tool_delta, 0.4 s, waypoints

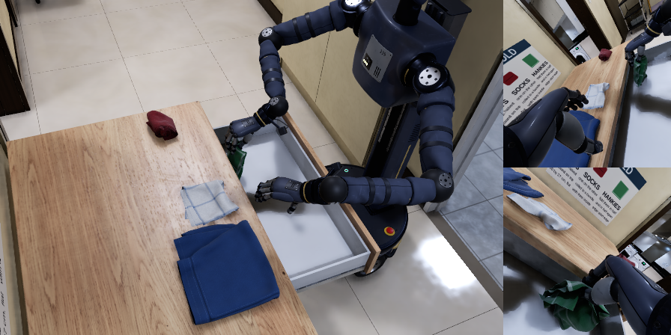R 16 1253 1214, -31 94 -13, -87 -34 -36, 0, tips 15 37 126, 22 51 126, 5 51 126, -13 48 122, -27 49 109. L 143 1114 879, -23 97 12, 86 26 -45, 80, tips 15 1 124, 21 -94 125, 4 -94 126, -12 -95 121, -27 -94 107. Base. Camera 2046, 5 74 67, 100 -6 0

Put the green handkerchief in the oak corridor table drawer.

R450424554488501500500t504538482i497479490m500490495r500499500l499500500 L500500500t500500500m500500500r500501500l500498500 B500500500
